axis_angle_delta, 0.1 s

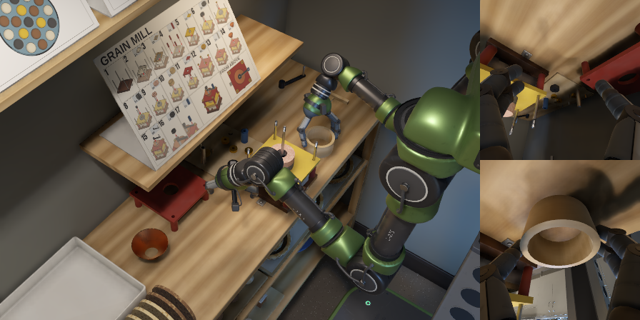R 487 -211 42, -30 17 -94, -50 -86 0, 87, tips 0 -53 145, 12 52 147, -12 52 147. L 536 188 142, 24 -30 -92, 80 60 2, 97, tips 0 57 145, 12 -57 147, -12 -56 146. Base. Camera -57 991 1427, 38 -53 -76, -81 -59 1

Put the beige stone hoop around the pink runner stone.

right position: 0.0 0.1 1.3; gripper: 7.3; thumb: 0.0 1.9 -0.1; index: 0.0 -1.5 0.0; middle: 0.0 -1.5 0.0
left gripper: 9.7; thumb: 0.0 0.0 0.0; index: 0.0 0.0 0.0; middle: 0.0 0.0 0.0
base: 0.0 0.0 0.0
